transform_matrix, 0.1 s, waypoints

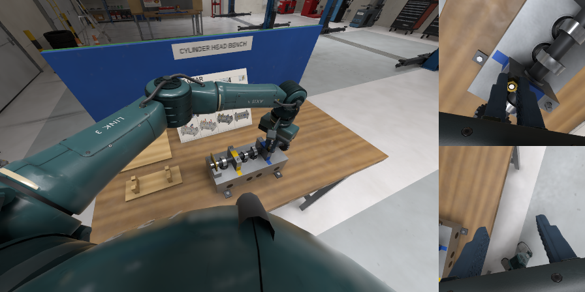R 376 -418 389, 28 -15 -95, -51 -86 -1, 58. L 487 -108 158, 0 -1 -100, 59 81 -1, 12. Base. Head 10 49. Camera 106 14 567, 65 12 -75, 18 -98 0
right matrix: 0.815 -0.508 0.279 0.376 -0.485 -0.861 -0.151 -0.418 0.317 -0.012 -0.948 0.389; gripper: 0.058
left matrix: -0.807 0.591 -0.001 0.487 0.591 0.807 -0.006 -0.108 -0.003 -0.005 -1.000 0.158; gripper: 0.012
base: 0.000 0.000 0.000
head: 0.177 0.849

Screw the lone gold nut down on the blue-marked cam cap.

right matrix: 0.816 -0.505 0.280 0.376 -0.482 -0.863 -0.152 -0.418 0.319 -0.010 -0.948 0.389
left matrix: -0.811 0.586 0.005 0.488 0.586 0.811 -0.006 -0.108 -0.008 -0.002 -1.000 0.158; gripper: 0.022
